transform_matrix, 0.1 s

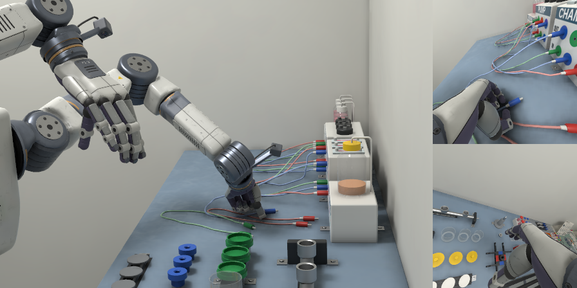R 444 76 345, 0 0 -100, 100 0 0, 96, tips 15 -12 123, 21 106 124, 4 106 125, -13 107 122, -28 104 102. L 261 709 -2, 23 28 -93, 78 -63 0, 6, tips 17 -31 106, 18 -62 108, 7 -43 74, -10 -40 66, -21 -39 59. Base. Camera 1240 -638 614, -61 75 -25, 78 62 -5
right matrix: -0.001 1.000 0.000 0.444 1.000 0.001 0.000 0.076 0.000 0.000 -1.000 0.345; gripper: 0.096; thumb: 0.015 -0.012 0.123; index: 0.021 0.106 0.124; middle: 0.004 0.106 0.125; ring: -0.013 0.107 0.122; little: -0.028 0.104 0.102
left matrix: 0.585 0.779 0.226 0.261 0.726 -0.627 0.281 0.709 0.360 -0.001 -0.933 -0.002; gripper: 0.006; thumb: 0.017 -0.031 0.106; index: 0.018 -0.062 0.108; middle: 0.007 -0.043 0.074; ring: -0.010 -0.040 0.066; little: -0.021 -0.039 0.059
base: 0.000 0.000 0.000

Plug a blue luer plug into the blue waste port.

right matrix: -0.001 1.000 -0.001 0.445 1.000 0.001 0.000 0.077 0.000 -0.001 -1.000 0.345
left matrix: 0.586 0.779 0.225 0.261 0.726 -0.627 0.281 0.710 0.360 -0.001 -0.933 -0.003; thumb: 0.017 -0.031 0.107; ring: -0.010 -0.040 0.065; little: -0.021 -0.039 0.060
